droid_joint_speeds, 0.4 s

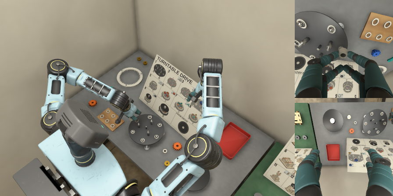R joints 123 16 -111 58 -57 98 128, 554 -118 379, 0 0 -100, 0 100 0, 112, tips 19 -66 131, 19 66 131, -19 66 131, -19 -66 131. L joints 98 59 -113 131 62 -74 -2, 427 203 125, 33 6 -94, -17 98 0, 15, tips 18 14 130, 19 -17 130, -19 -7 128, -19 5 128. Torso joints 673. Base. Camera -69 -455 1310, 42 45 -79, 70 -71 -4

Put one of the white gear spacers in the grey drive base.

[0.00, 0.00, 0.00, 0.00, 0.00, 0.00, 0.00, 0.00, 0.000, 0.000, 0.000, 0.000, 0.000, 0.000, 0.000, 0.000, 0.000, 0.000, 0.000, 0.000, -0.03, -0.23, 0.03, -0.10, 0.04, 0.06, -0.15, 0.99, 0.000, 0.006, 0.003, 0.000, -0.006, 0.004, 0.000, -0.005, 0.002, 0.000, 0.006, 0.001, 0.000, 0.000, 0.000, 0.000]
